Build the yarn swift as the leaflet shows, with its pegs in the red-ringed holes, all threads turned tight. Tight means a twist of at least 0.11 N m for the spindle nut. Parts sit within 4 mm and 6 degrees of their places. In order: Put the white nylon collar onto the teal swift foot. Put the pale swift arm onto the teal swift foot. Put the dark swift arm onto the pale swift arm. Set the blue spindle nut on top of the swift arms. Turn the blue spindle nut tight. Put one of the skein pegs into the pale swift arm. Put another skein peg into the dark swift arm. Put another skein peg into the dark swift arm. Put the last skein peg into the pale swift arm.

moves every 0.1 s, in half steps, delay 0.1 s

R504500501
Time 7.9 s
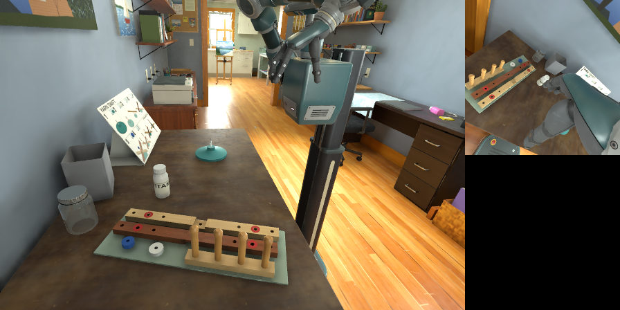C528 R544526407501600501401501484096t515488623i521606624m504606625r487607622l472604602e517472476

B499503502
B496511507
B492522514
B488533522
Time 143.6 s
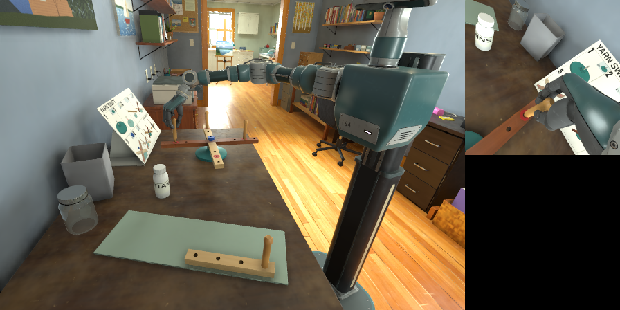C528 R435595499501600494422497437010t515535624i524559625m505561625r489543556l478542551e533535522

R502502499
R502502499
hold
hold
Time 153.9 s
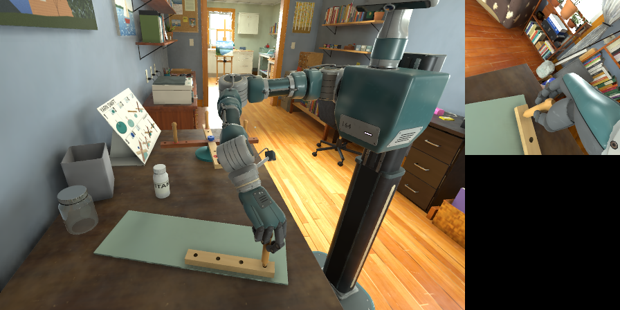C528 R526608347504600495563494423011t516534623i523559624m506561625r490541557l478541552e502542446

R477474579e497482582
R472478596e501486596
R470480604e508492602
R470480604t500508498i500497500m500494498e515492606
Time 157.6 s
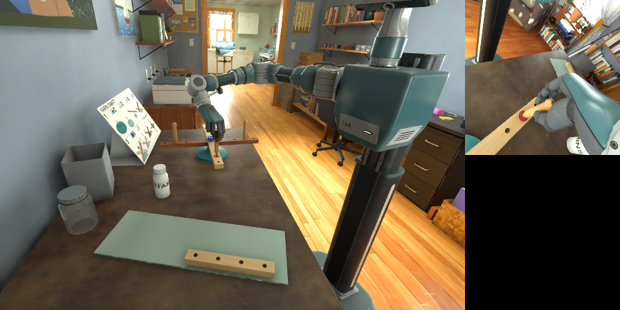C528 R486594467505600497563494422010t515534624i524558624m506561625r490543556l478542551e536536524

R501504498
R502502499
R504502499
R504504499
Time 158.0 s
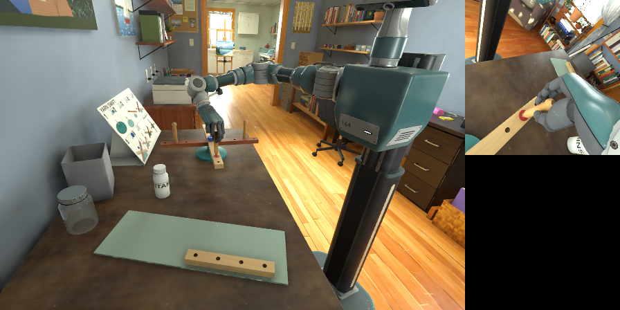C528 R486596467505600497563494422010t515534624i524558624m506561625r490543556l478542551e535536524

R502502499
hold
hold
hold
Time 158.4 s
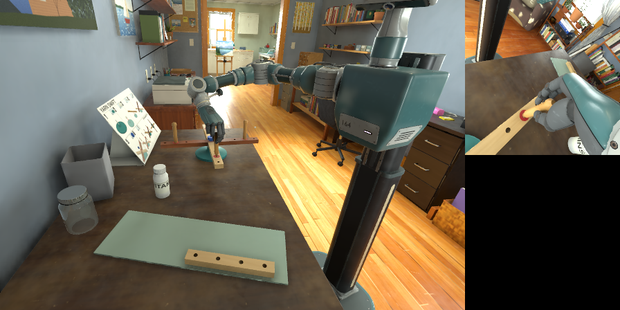C528 R486596467505600497563494422010t515534624i524558624m506561625r490543556l478542551e535536523

hold
R502500499
R504504499
R504506499
R504506501
R504508501
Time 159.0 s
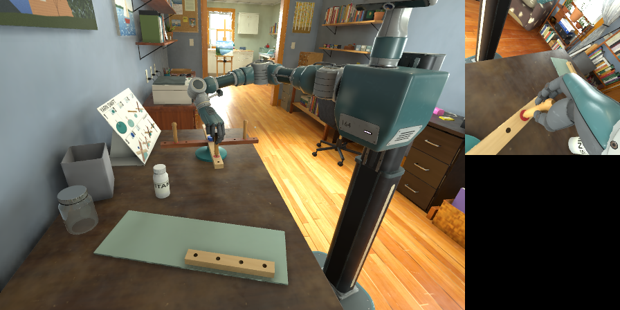C528 R486597467505600497563494422010t515534624i524558624m506561625r490543556l478542551e535537524

R504510499
R502508499
R502506499
hold
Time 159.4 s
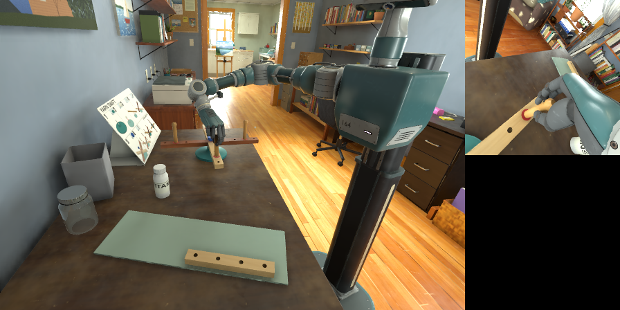C528 R486599467505600497563494422010t515534624i524558624m506561625r490543556l478542551e535537523

hold
hold
Rt502492501i500503500m501503500
Rt504491501i499503500
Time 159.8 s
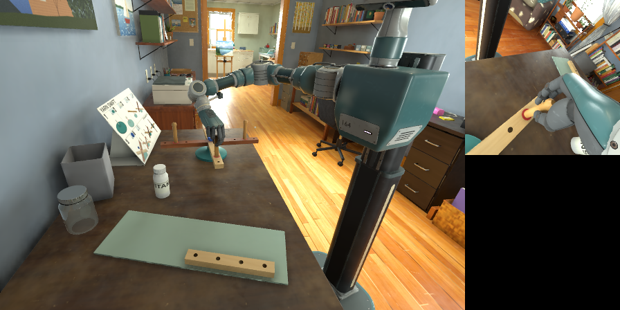C528 R486600467505600497563494422010t515534624i524558624m506561625r490543556l478542551e535537523

Rt505491501i499503500
Rt501491500i499503500m500503499
Rt497492500i499503500m499503500
Rt496495500i499503500m499503500
